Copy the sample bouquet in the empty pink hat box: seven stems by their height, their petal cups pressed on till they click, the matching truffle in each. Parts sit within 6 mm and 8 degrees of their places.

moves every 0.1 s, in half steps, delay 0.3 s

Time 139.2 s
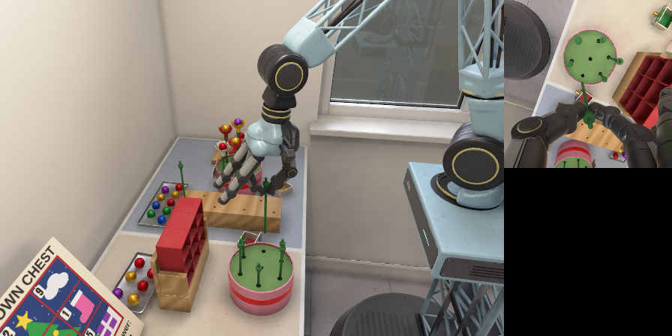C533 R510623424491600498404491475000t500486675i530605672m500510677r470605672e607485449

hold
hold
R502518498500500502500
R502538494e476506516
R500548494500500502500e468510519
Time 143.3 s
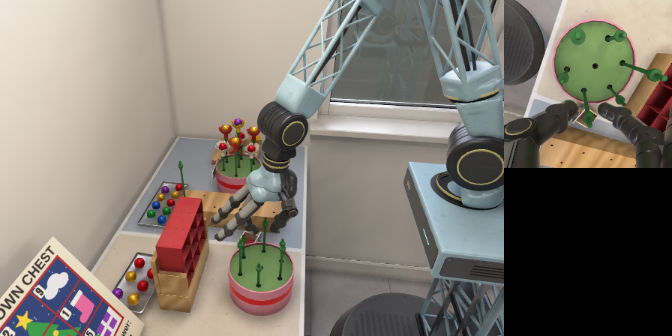C533 R510651423489599498404489475028t500473676i530620662m500524678r470619662e585493455

R502418500
R496404504i500502498r500505496
R476412524500502498500r500505496
R449430545500504498500e514498516
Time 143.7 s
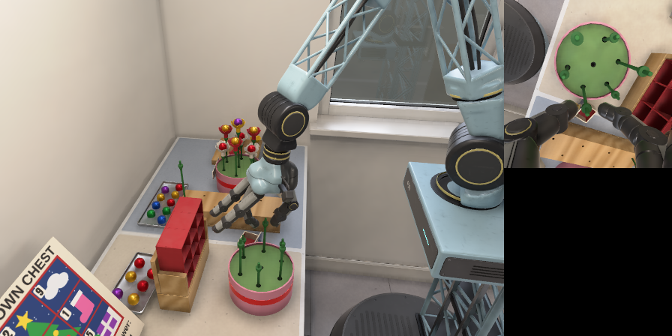C533 R510644423489599498404489475028t500473676i530623658m500524678r470620661e590491455

R421454569500506498500r500501499
R404468584r500501499
R398480590500504498500i500503497
R396486592500506500500
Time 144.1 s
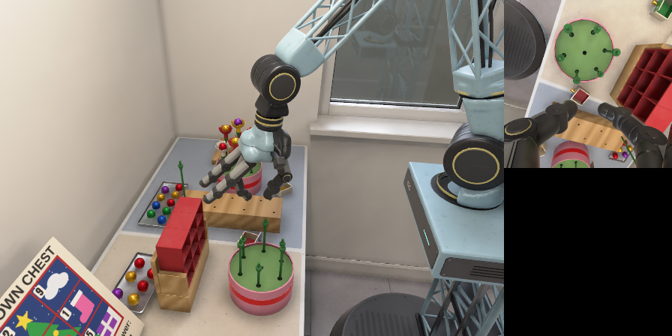C533 R504627429489599498403489477028t500473676i530623659m500524678r470624658e601488454

R396490592500506500500
R396492590500504500500e433546557
R396496590502504500500e431552555
R396500590502506502500
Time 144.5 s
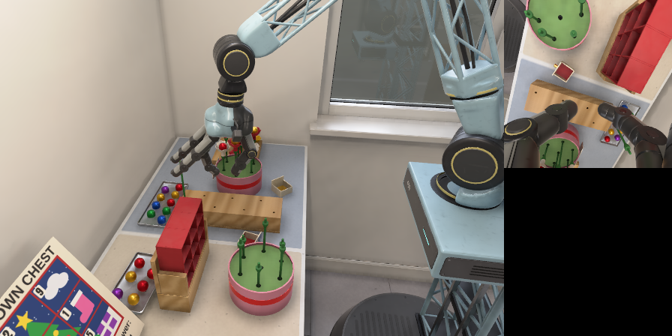C533 R482623448490600498402490481028t500473676i530622659m500524678r470623658e589494464

R402508586502506502500
R413516578
R439528553502502502500
R467534527
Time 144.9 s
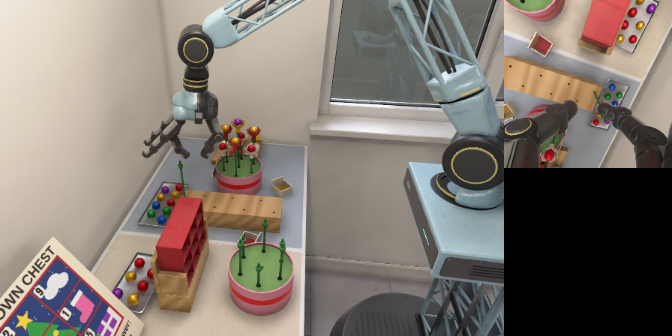C533 R461622467491600498402491484028t500473676i530622659m500524678r470623658e575504476

R490524508
hold
hold
hold
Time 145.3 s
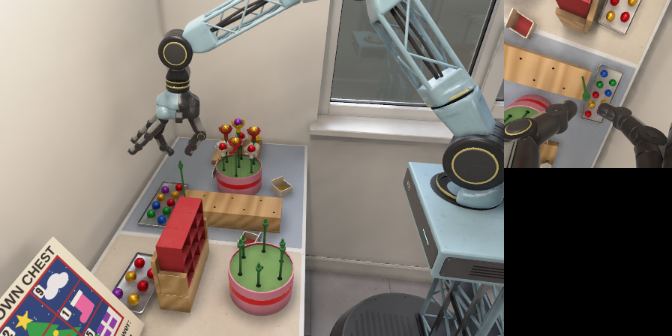C533 R450628476491600499401491486028t500473676i530622659m500524678r470623658e564514482

R500520498
R500542498498500500500
R500558498
R500560500t500501500i500502498m500499500
